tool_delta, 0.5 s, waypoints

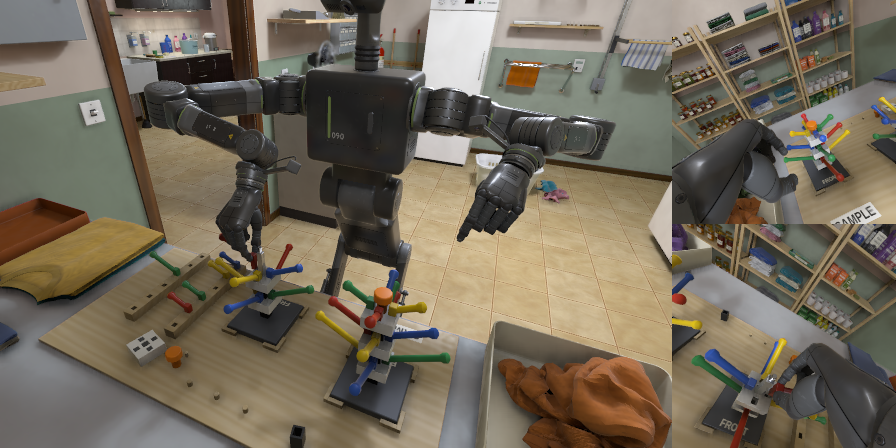R -172 449 638, 13 99 -6, -45 0 -89, 1, tips 14 35 124, 16 56 125, 7 45 63, -10 42 57, -21 38 54. L 236 333 552, -41 91 -8, 40 26 88, 18, tips 15 -24 124, 16 -70 125, 6 -44 74, -10 -40 66, -22 -39 60. Base. Camera 644, 1 50 86, 100 -2 0

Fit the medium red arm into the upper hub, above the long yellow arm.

R502499504500500500499t505537481i507463477r500500499l501500500 L501501499500500500499t500500500i500500500m500500500r500500500l501500499 B500500500
